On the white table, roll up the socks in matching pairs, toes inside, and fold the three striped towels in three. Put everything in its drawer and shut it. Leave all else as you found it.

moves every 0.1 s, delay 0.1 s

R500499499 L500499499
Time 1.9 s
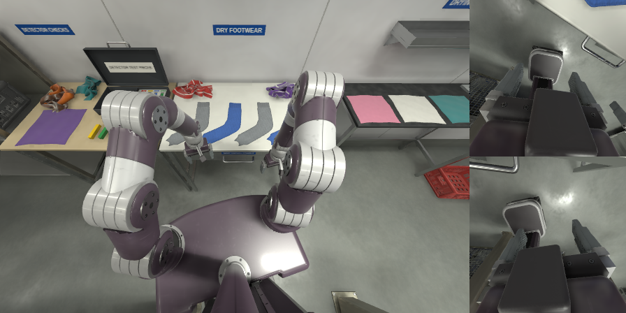C560 R542683339500600499596500527094e540558325 L454669348500600500596500527094e449555307 E484560

R499497499 L499497499
R499491499e500492500 L499491499e500492500
R499482499e500483500 L499482499e500483500
R500475499e500477499 L500475499e500477499
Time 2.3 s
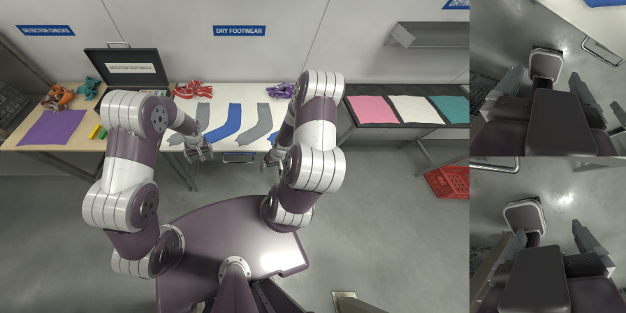C560 R542683339500600499596500527094e540557325 L454668348500600500596500527094e449555307 E484560

R500473498e500475497 L500473499e500476498
R500474498e500476498 L500475499e500477499
R499477499e500478500 L499477499e500478500
R499479500e500480501 L499479499e500479501
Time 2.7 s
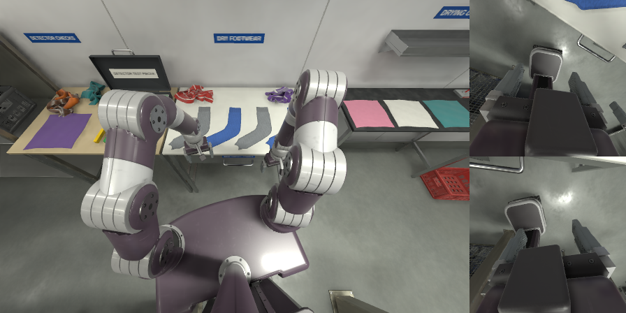C560 R542682339500600499596500527094e540556324 L454667348500600501596500527094e448554306 E484560

R500479500e500480501 L499479499e500479501
R500480499e500480502 L500480498e500480501
R500484498e501484505 L500485498e500483503
hold
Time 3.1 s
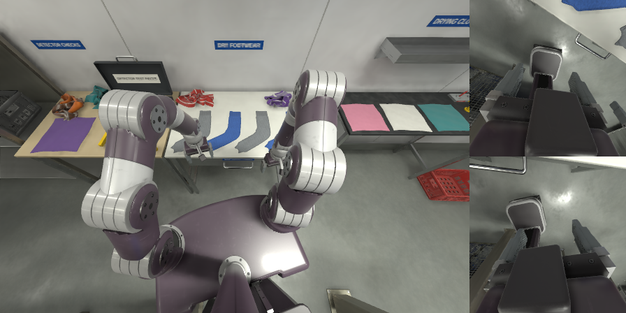C560 R542683339500600499596500527094e540557325 L454668348500600500596500527094e449555307 E484560

L499498499
hold
R499498499
hold
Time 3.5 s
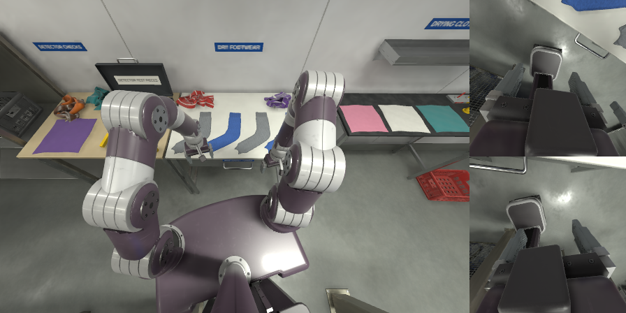C560 R542683339500600499596500527094e540558325 L454669348500600500596500527094e449555307 E484560

hold
B505497497
B514491491
B524484484
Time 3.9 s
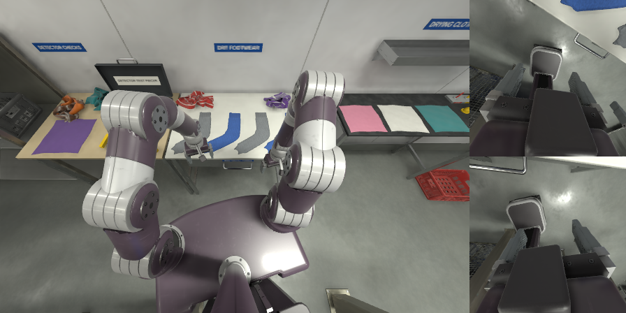C559 R543683340500600500596500527094e541558328 L454668349500600501596499527094e449555309 E484560

B533477478
B541472473
L502500503 B547467469
B551464466
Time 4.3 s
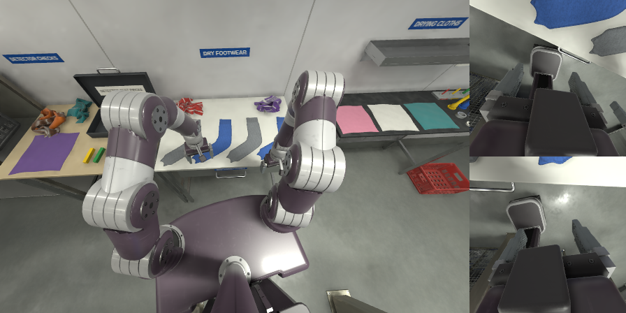C560 R543683340500600499596500527094e540558326 L454669348500600500596500527094e449555308 E484560

B554462465
B555462464
B555462464
B552464466
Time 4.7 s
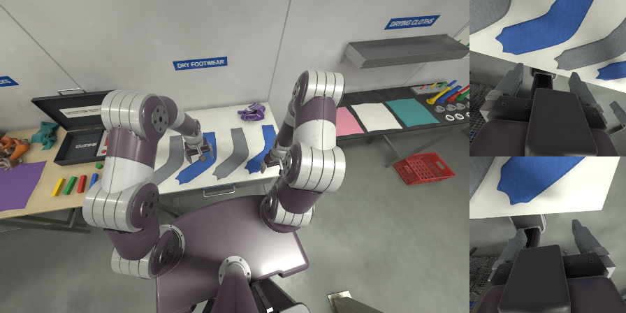C560 R542683339500600499596500527094e540557325 L454669348500600500596500527094e449555307 E484560

B547467469
B540472473
B533477478
B524484484
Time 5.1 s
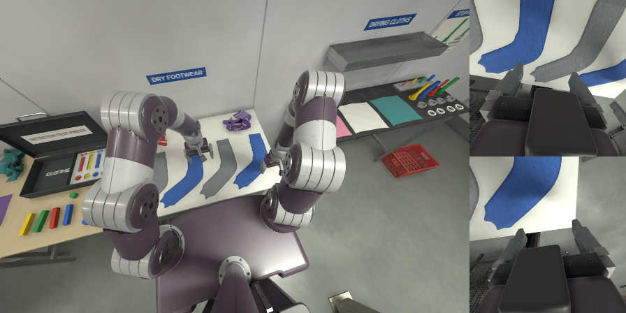C560 R542683338500600499596501527094e539557324 L454669347500600500596500527094e448555305 E484560

B514491491
hold
hold
hold
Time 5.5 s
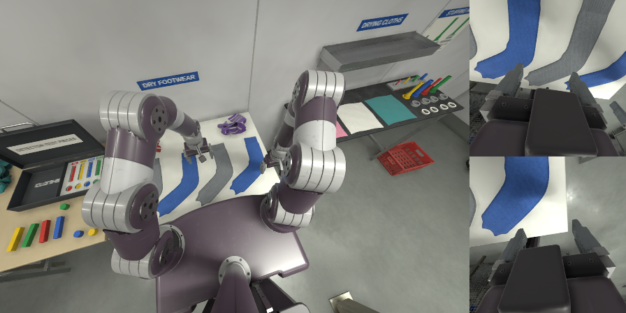C560 R542683339500600499596500527094e540557324 L454668347500600500596500527094e448555306 E484560

hold
hold
hold
hold
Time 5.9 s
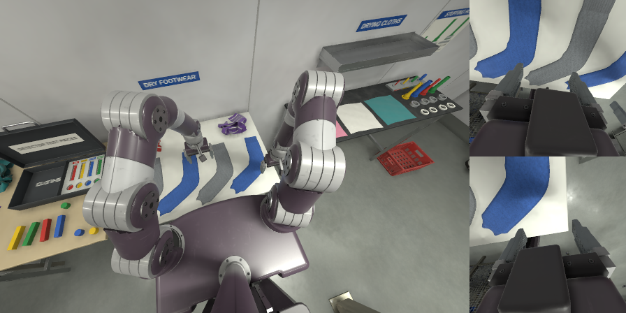C560 R542683339500600499596500527094e540558325 L454669348500600500596500527094e448555307 E484560

hold
hold
E513500
E536500
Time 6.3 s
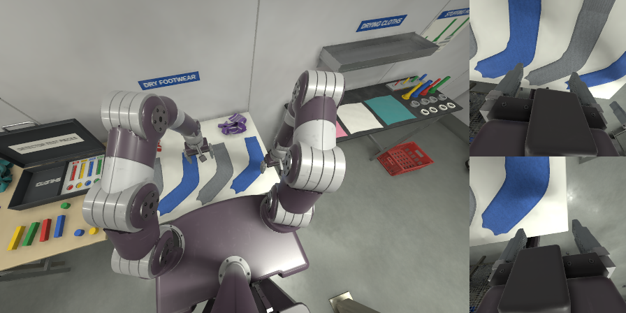C560 R543683339500600499597500526094e541557325 L455668348500600500596500526094e449555308 E484560

E558500
E564500
E548500
hold
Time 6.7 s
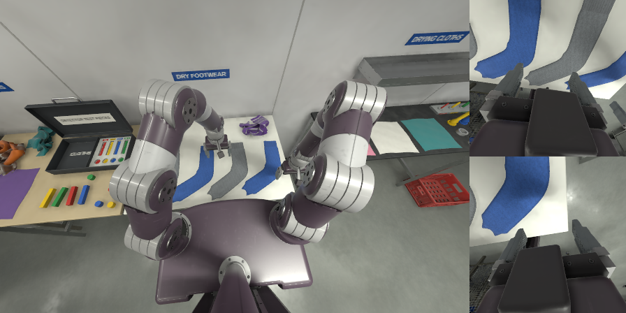C560 R566683325500600499600500503094e560557312 L482668354500600500600500503094e467555316 E498560

hold
hold
hold
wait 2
R499499517500493500496 L506500493500497500496
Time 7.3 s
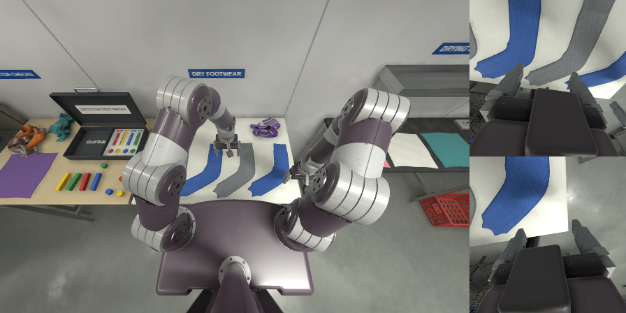C560 R569683322500600499600500499094e563557309 L486668355500600500600500499094e470555317 E500560

R498499534500486500491 L514501488500495500491
R498500541500483500500 L517502486500494500500
R498500539501483500496 L517502485500494500496
R498500537501483500500 L516503485500494500500
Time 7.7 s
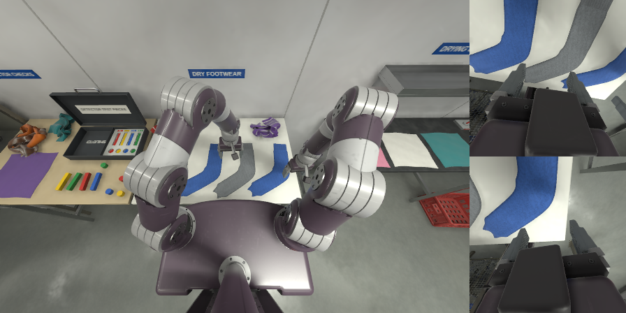C560 R569683336500600499598501518081e560560316 L492669350500600500600500507081e474555314 E500560

R498500536501483500495 L516505485500494500495
R498500535501483500500 L515506485500494499500
R498500533501483500496 L515507486500494499496
R498501531501483500500 L515508487500494500500
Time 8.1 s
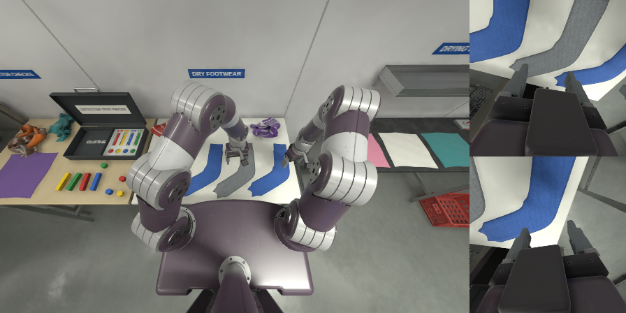C560 R568684351500600499591501542072e559565322 L499672344500600500599500516072e479556312 E500560

R498501530501483500496 L515509487500494500496
R498501528501483500500 L514509486500495499500
R498501527501483500495 L513510486500495499495
R498502525501483500500 L513511487500494500500
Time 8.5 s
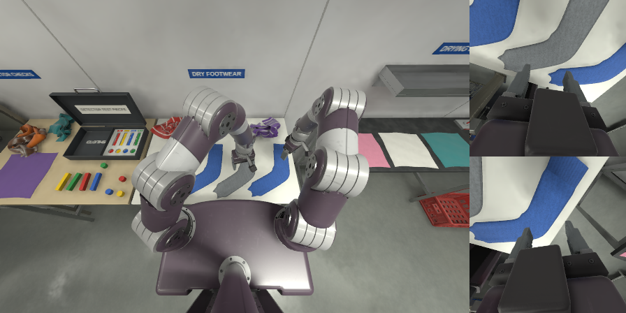C560 R568685364500600499577501564063e558570327 L505676339500600500597500524063e484559311 E500560

R498502523501484500496 L513511487500494500496
R498502522501484499500 L513512487500494499500
R498502521501483499495 L513512488500494499495
R498503519501483500500 L512512488500494500500
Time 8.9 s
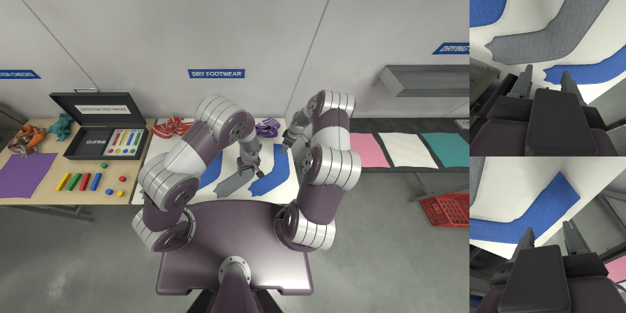C560 R568686374500600499559501581054e557575332 L511681334500600500595500533054e490563310 E500560

R499503517501483500496 L512513488500494500496
R499503515501483500500 L512514487500494499500
R499504514501484500497 L512514487500494499497
R498508512501485500500 L511515488500495500500
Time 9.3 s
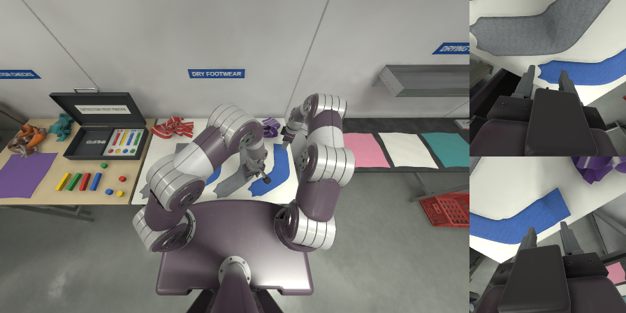C560 R568688381500600500537501593047e557581335 L517687329500600500591500541047e495568308 E500560

R498512510500487500496 L511517489500496499496
R499518510500488499500 L510520489500496499500
R499523509501487499497 L509522489500496500497
R498527507501487500500 L510524490500496500500
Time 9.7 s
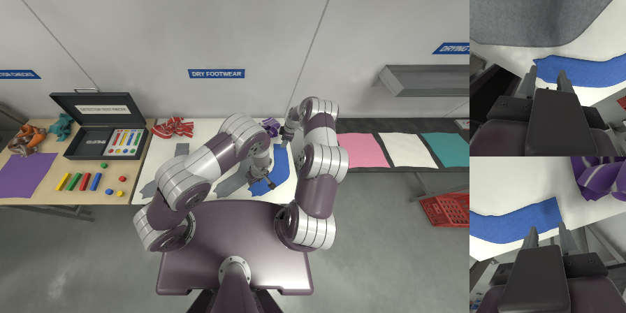C560 R567695386500600499518501598040e557590339 L522695325500600500588500547040e501576307 E500560

R499526505501489500500 L509524490500497499500
R499516502501493500500 L505515493500498499500
R499505500
L499499499
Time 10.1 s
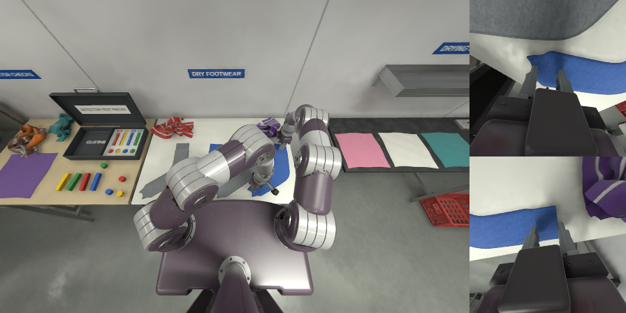C560 R567704388500600500504500600040e557597340 L525704322499600500586501551040e504581306 E500560

hold
L499499499
hold
R499498499
L499498498
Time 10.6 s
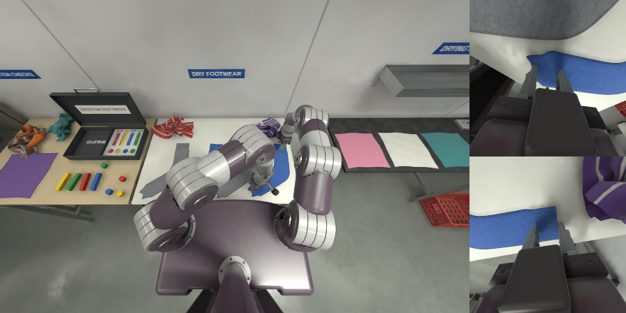C560 R567704388500600500505500600040e557597340 L525703322500600500586500550040e505581307 E500560

hold
hold
hold
R498504494 L500505501
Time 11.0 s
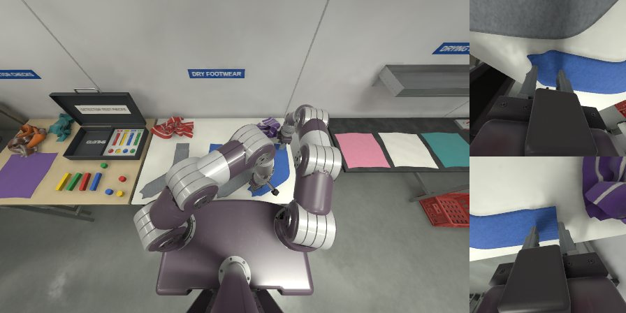C560 R567703388500600500505500600040e557597340 L525703321500600500586500550040e505581307 E500560

R498509490 L501511502
R498510492 L500511501
R499507496 L499507500
R499504498 L498506499
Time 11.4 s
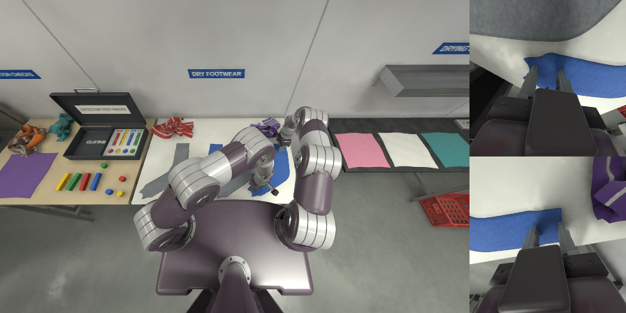C560 R567707386500600500505500600040e557598340 L525706322500600500586500550040e505584308 E500560

R499504499 L498507499
hold
hold
hold
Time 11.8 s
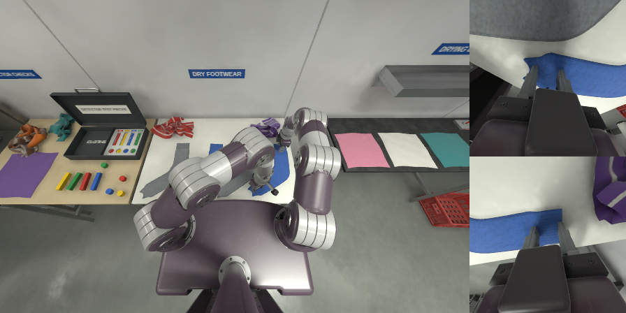C560 R567707387500600500505500600040e557599341 L526707323501600500586499550040e506585309 E500560

hold
hold
R499502499500500500497 L498505499500500501497
R499501499500500500490 L498502499500500501490
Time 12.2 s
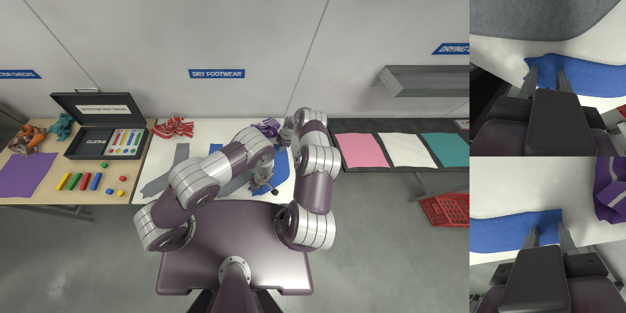C560 R567707387500600500505500600040e557598341 L526706323501600500586499550039e506585308 E500560

L498502499
hold
R499501499500500500496 L498502499499500500496
hold
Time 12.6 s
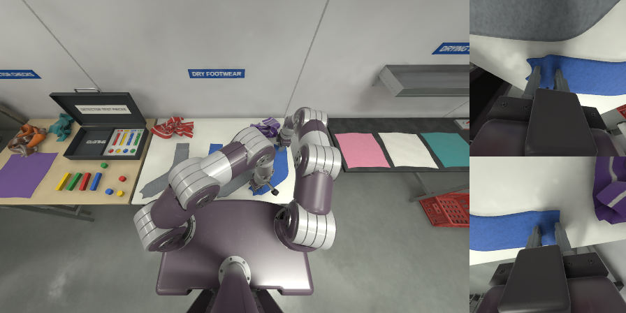C560 R567707386500600500505500600026e557598341 L526706323500600500586500550026e506584308 E500560

hold
R499501499500500500494 L498502498500500501494
hold
hold
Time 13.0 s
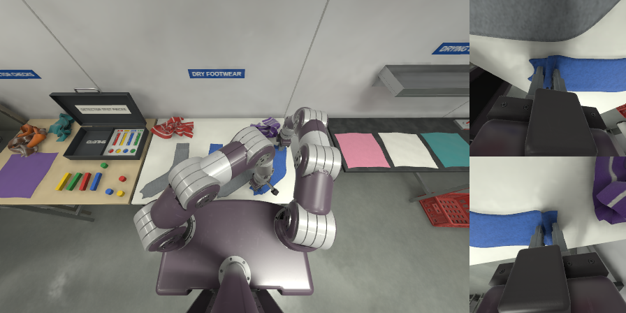C560 R567707386500600500505500600021e557598340 L526706323500600500586500550021e506584308 E500560

hold
R500501499500500500495 L498502498500500500495
hold
hold
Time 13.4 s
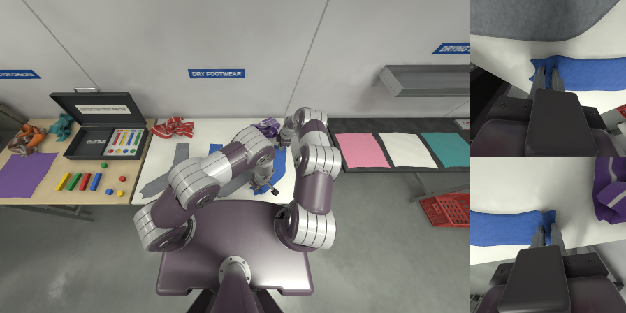C560 R567707386500600500505500600016e557598340 L526706323500600500586499551016e506584308 E500560

R499501498500500500494 L498502498500500501494
hold
hold
L497502499499500500500
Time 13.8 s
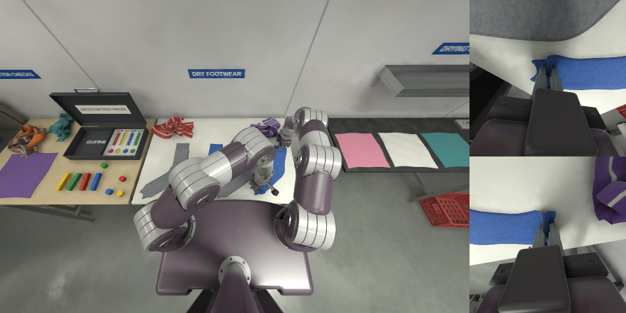C560 R567707386500600500505500600010e557598340 L526706323500600501586500551010e506584308 E500560

R499501499499500500497 L498502499499500500497
L498502498
hold
hold
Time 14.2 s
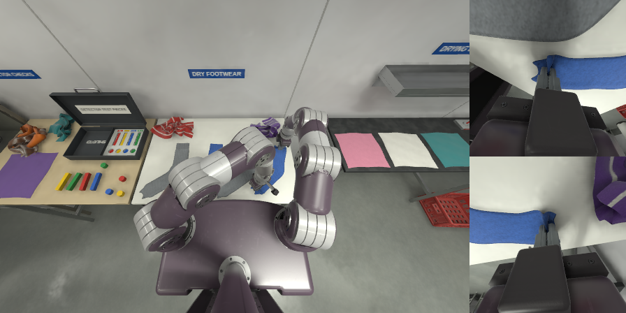C560 R567707386500600500505500600006e557598340 L526706323500600500586500551006e506584308 E500560

hold
L498502498500500500495
hold
hold
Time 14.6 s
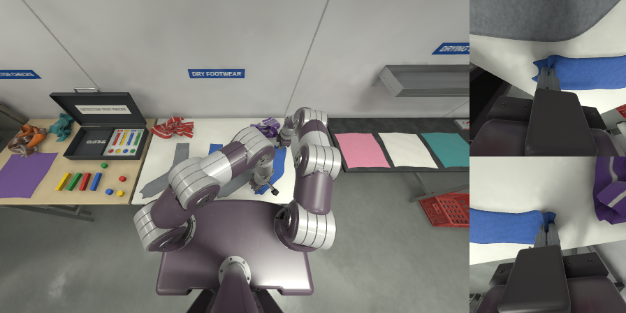C560 R567707386500600500505500600006e557598340 L526706323501600500586499551004e506584308 E500560

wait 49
R503488495 L507489501
R507474491 L515475504
R507465490501500499495 L516467505
R503463491 L509466502
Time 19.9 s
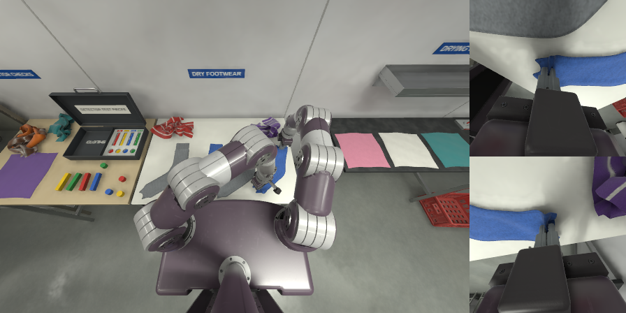C560 R569701383500600500505500600005e558589337 L530700324500600500586500551003e505579305 E500560

R497461494 L501463500
R492459496 L494460500
R487457497 L488459499
R483458498 L483460498
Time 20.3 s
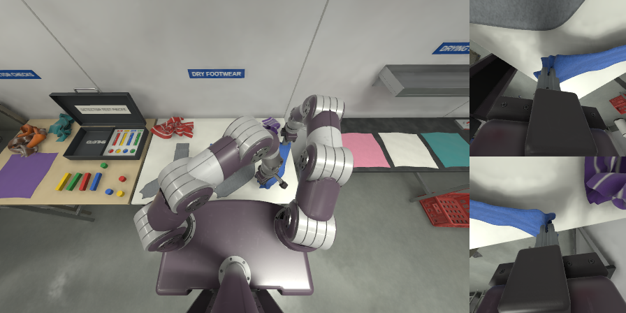C560 R567685382500600501505499600003e555576333 L530684324501600500586499551003e499566303 E500560

R480464497499500501500 L479465497
R477471496 L477472496
R475480496 L475481495
R472486494 L472487495
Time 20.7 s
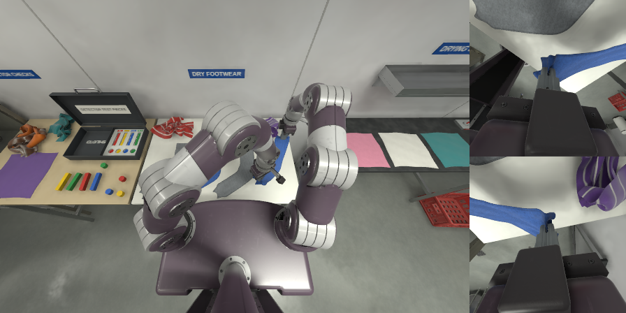C560 R559671381500600500505500600003e550567329 L522671323501600500586499551003e490555299 E500560

R468490493 L468491493
R464491491 L464492492
R461493490 L461493491
R459493490 L459494490
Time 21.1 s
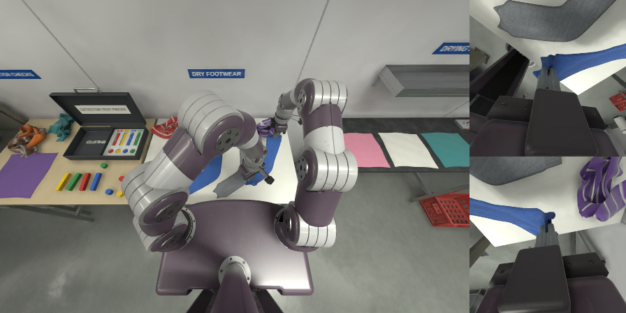C560 R546667378500600500505500600003e542563326 L508667321501600500586499551003e481549297 E500560

R459495491 L460496491
R461497492 L460498492
R463499493 L462499493
R464499494 L463500494
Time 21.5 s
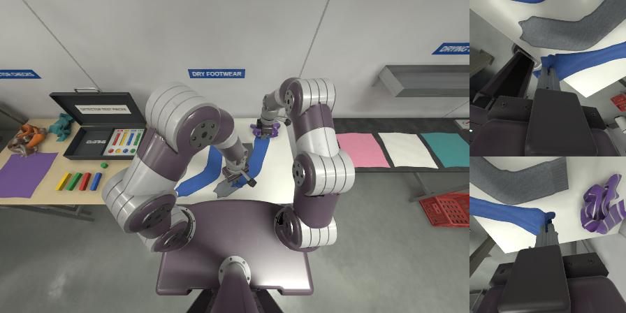C560 R529666375500600500505500600003e534561325 L492666318501600500586499551003e472544296 E500560

R464500494 L464500494
R464500494 L463501494
R464501494 L463502494
R464502495 L464502495
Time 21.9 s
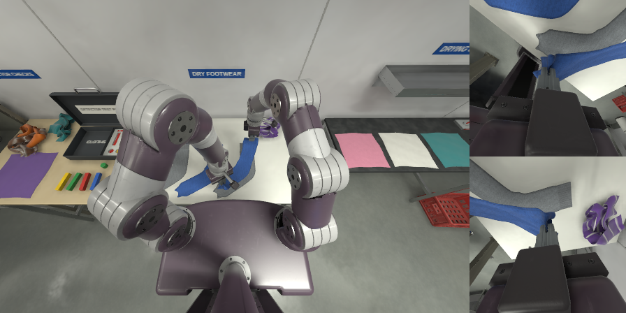C560 R514666373501600500505500600003e526562324 L477666316501600500586499551003e464543296 E500560

R464503495 L464503496500500501500
R464503495 L464504496
R464504496 L464505496e479502504
R465505496 L464505496e478504503
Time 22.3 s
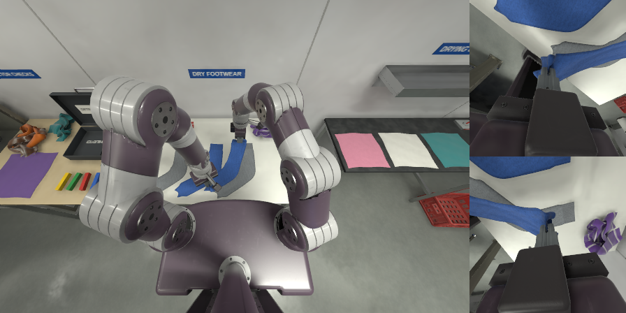C560 R499668372501600500505500600003e517565323 L462668314501600500586499551003e456543298 E500560

R465506496e490506499 L463506496e477506503
R467506496e490503501 L466507497e478507500
R479505497e489503502 L478505498e486506498
hold
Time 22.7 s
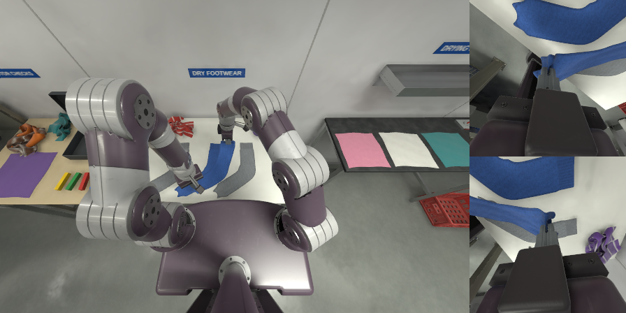C560 R485669371500600500505500600003e510568324 L448670313501600500586499551003e448544298 E500560

hold
hold
R501499499
hold
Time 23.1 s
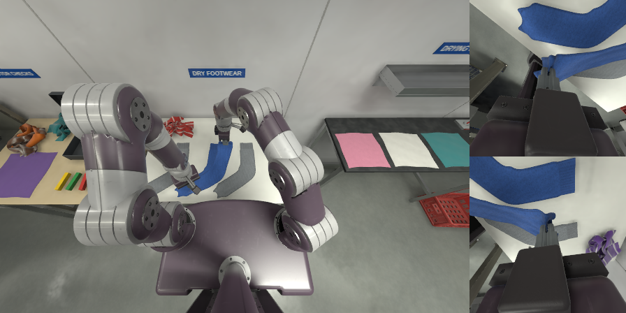C560 R484670371500600500505500600003e510568324 L447670313500600500586500551003e447545298 E500560

hold
hold
hold
hold
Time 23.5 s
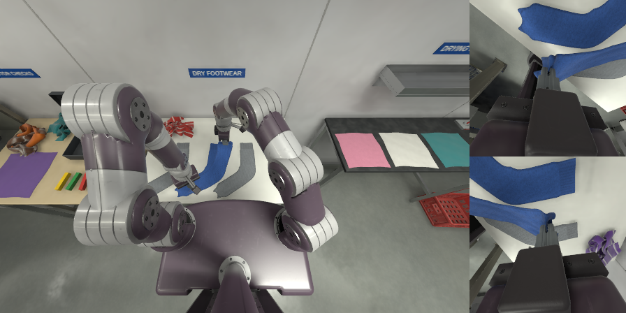C560 R484670371500600500505500600003e510568324 L447670313500600500586500551003e448545298 E500560

hold
hold
R496508503 L496508503
R491518507e496509505 L492517508e493516518
R488523509e494510508 L489521510e491520516
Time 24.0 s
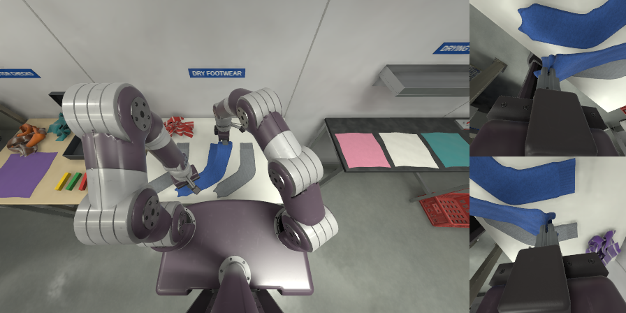C560 R483672372500600500505500600003e508571327 L445673315500600500586500551003e446548303 E500560

R488521509 L488520509e491520511
R488521508e495516504 L488519507e490520508
R489520508 L488518505e490520505
R488518509 L487518505
